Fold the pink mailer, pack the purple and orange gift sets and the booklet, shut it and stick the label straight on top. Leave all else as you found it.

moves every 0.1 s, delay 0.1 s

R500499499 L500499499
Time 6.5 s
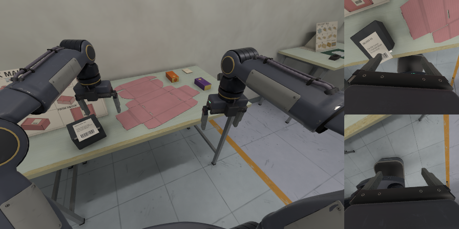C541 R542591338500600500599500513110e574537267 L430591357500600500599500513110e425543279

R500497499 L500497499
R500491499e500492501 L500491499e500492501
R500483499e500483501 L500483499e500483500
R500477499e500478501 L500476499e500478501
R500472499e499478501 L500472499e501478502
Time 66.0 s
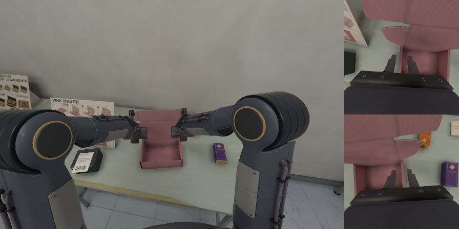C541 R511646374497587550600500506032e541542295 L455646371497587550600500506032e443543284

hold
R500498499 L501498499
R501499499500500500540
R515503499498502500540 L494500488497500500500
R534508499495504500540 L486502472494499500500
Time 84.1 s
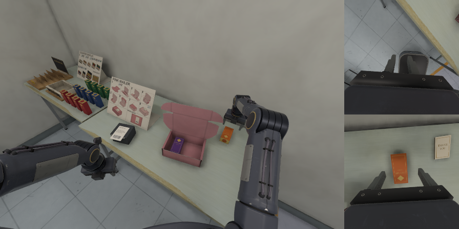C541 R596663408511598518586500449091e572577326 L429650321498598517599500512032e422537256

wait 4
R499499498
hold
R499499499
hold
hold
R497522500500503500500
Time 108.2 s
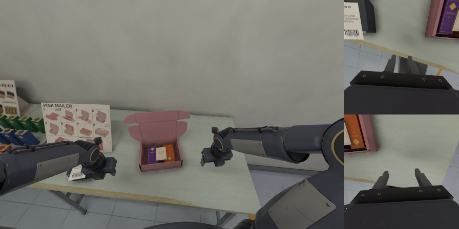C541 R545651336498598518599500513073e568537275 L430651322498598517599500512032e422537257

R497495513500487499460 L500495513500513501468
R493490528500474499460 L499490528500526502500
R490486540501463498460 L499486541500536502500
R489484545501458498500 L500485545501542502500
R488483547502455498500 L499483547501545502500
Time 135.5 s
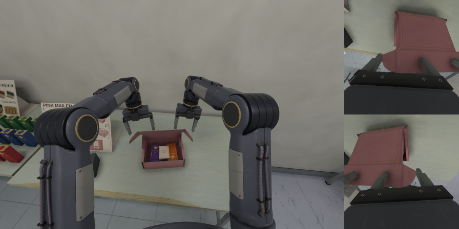C541 R514629366484595473598518503080e543551310 L462629362513596475599489511106e442556302

R502519472500501504500 L501517474499495505500
R502521475499502506500 L500523479499491502500
R503522478499502508500 L499527482500489499500
R504525478499503511500 L499529482501487495500
R504527478499504515500 L498531483502486492500
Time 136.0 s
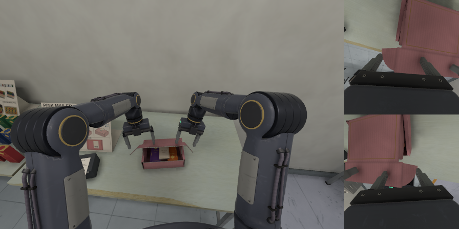C541 R515640353473593473596528500080e550547304 L463640350512596476597493523106e442550295

R501529480499504516500 L499532486503485491500
R497529482499503513500 L503532490503484492500
R494528484500502509500 L505531495503484492500
R492529486500502507500 L505531499504483493500
R493525489501502505500 L503526501505486495500
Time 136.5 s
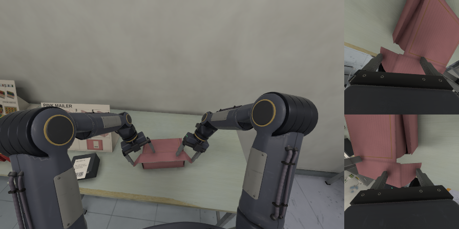C541 R514656344452584474587549494080e559550306 L463657346532594487585478548106e435550294

R494520492503501503500 L503519501506490497500
R496515495506500502500 L503514501507492499500
R496514496506500501500 L502512500507493499500
R496516497508500501500 L502514501509492500500
R495519498511500502500 L502516503511491501500
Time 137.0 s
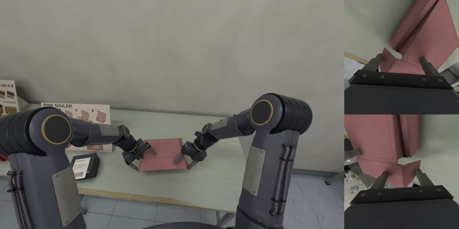C541 R512666341447583481585553496080e561553310 L465667347537593504574468559106e432552295

R495519499514500502500 L503516503512492502500
R495519500514500501500 L503515501512496502500
R496516500513500501500 L503513500510499502500
R497511500510500500500 L502511499506500501500
R499506500506500500500 L501507499503500500500
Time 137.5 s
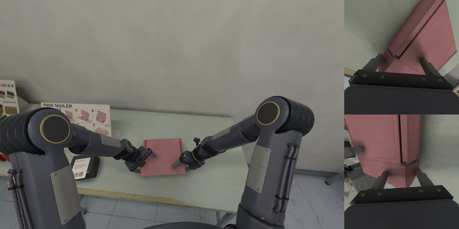C541 R509675341445583500583555509080e567557313 L466675348532591525571459558106e430553297

R499502500503500500500 L500504498
L500505498
hold
L500505497
hold
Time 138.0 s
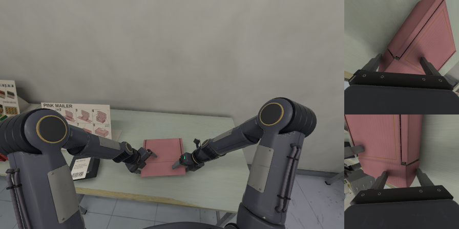C541 R509676342445583504583555511080e570559314 L466676348533590528570457557107e427555298

hold
R498503500501500505500
R497505500503499509500
R499506501503499507500
R500505501503500503500
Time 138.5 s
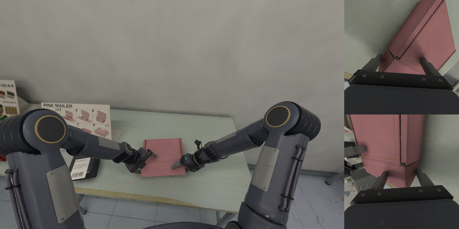C541 R508677342438578505578561513081e576563315 L466676348534590528570456557107e426555298

R500504500502500501500 L500505497498500501500
R499504500500500502500e503506504 L500505498499500500500
R499504500499500502500 L500506498500500499500
R499504500500500502500 L500506498500500499500
R499504500500500502500 L501506498500500499500
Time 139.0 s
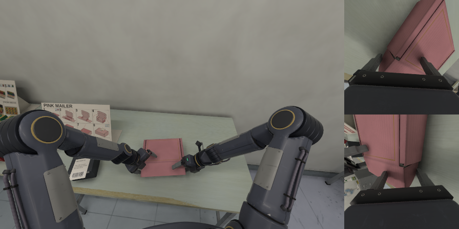C541 R508678342433574506574565515081e582568316 L466676348535589530569454556108e424556298

R499504500500500502500 L501506498500500498500
hold
hold
R500501499499500496500 L500504497496500503500
R501500499499501493500 L499503497495500506500
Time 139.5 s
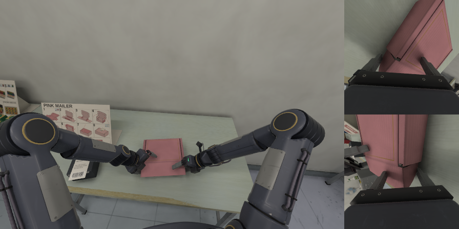C541 R508678342431572506572568515083e585571316 L467677349538587531568451555108e418559298

R501500499500501492500 L499502496494500507500
R502500499501501492500 L499502497494500507500
R501500500500501494500 L499502497494500505500
R501501500501501495500 L499503497496500504500
R501503501505500497500 L499504497497500504500
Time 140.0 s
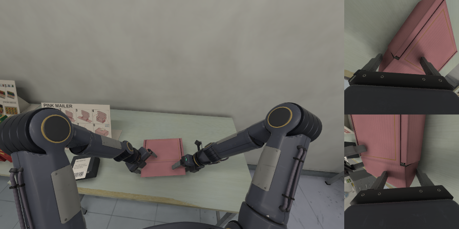C541 R508677342439579507579560514080e578564315 L466675348531591526571459558107e429554298

R500505502509500497500 L499504497497500503500
R501505503511501497500 L500504497496500503500
R501505503511501497500 L499504497496500503500
R501504502508501497500
R500503502504501498500 L500504497497500503500
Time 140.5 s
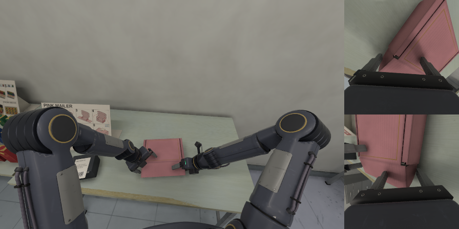C541 R509678343441578521581554523081e588570314 L466675348529593524572462559107e433553298

hold
hold
hold
R500502498495500498500 L498494497
R500500497490500497500 L497483498497502503473
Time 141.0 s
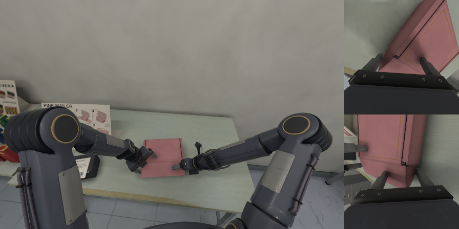C541 R509678343441578522581554524081e590572314 L466675348528593524572463559107e435553298

R500499498492501497500 L500473500494509508500
L508471504491517513500
L525477520492522515500
R501502500 L539486537494525513500
L550497546495525511500e550534531
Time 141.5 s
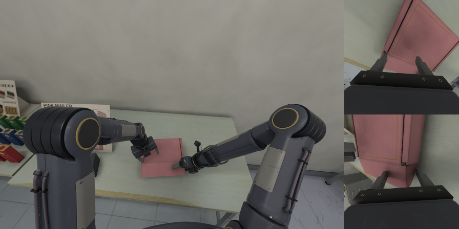C541 R509678343443580516582554519081e581565314 L472663354515599508589483541080e450548293

L554504546497523510500
L549511538499520508500
L536514528500514505500
L519513515500508503500
L509511507500504502500
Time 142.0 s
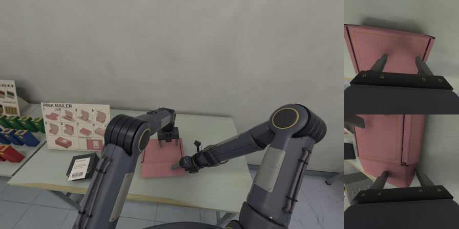C541 R508677342442580515581555519081e580565314 L495667373501600500600499509080e471568308

L503512502
R501502499501501498500 L500512500
R503501499504503491500 L499510499
R505502499506505484500 L499510499500500500500
R505503498505506481500
